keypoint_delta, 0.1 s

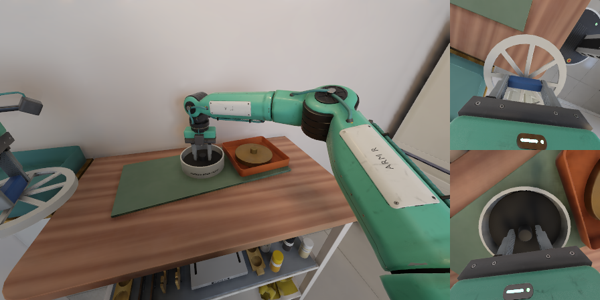R -88 368 549, 1 100 0, 100 -1 -1, 45. L -405 230 230, 1 100 0, 49 0 -87, 66. Base. Camera 418, 0 52 85, 100 0 0

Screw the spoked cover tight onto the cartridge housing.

R500494500484500500515500499 L505500505495500508504500491 B500500500
